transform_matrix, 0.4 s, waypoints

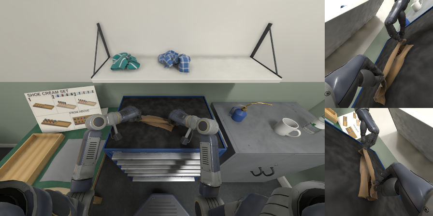R 499 -51 1033, 37 20 -91, 58 72 39, 0, tips 14 40 125, 21 53 126, 3 46 125, -12 47 122, -27 49 109. L 519 140 1041, 40 -24 -89, -52 74 -43, 0, tips 13 -41 125, 20 -53 126, 4 -47 124, -12 -47 122, -28 -49 110. Base. Head 0 46. Camera 114 1 1549, 70 0 -72, 0 -100 0
right matrix: -0.727 0.578 0.370 0.499 0.669 0.716 0.197 -0.051 -0.151 0.391 -0.908 1.033; gripper: 0.000; thumb: 0.014 0.040 0.125; index: 0.021 0.053 0.126; middle: 0.003 0.046 0.125; ring: -0.012 0.047 0.122; little: -0.027 0.049 0.109
left matrix: -0.755 -0.521 0.398 0.519 -0.634 0.736 -0.238 0.140 -0.169 -0.432 -0.886 1.041; gripper: 0.000; thumb: 0.013 -0.041 0.125; index: 0.020 -0.053 0.126; middle: 0.004 -0.047 0.124; ring: -0.012 -0.047 0.122; little: -0.028 -0.049 0.110
base: 0.000 0.000 0.000
head: 0.002 0.798

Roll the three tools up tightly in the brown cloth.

right matrix: -0.658 0.643 0.393 0.488 0.726 0.681 0.101 -0.048 -0.202 0.351 -0.914 1.015; thumb: 0.017 0.060 0.117; index: 0.020 0.038 0.120; middle: 0.004 0.043 0.123; little: -0.028 0.050 0.109
left matrix: -0.676 -0.607 0.418 0.512 -0.705 0.699 -0.125 0.142 -0.216 -0.379 -0.900 1.022; thumb: 0.016 -0.063 0.117; index: 0.019 -0.038 0.121; middle: 0.004 -0.044 0.123; little: -0.028 -0.049 0.109
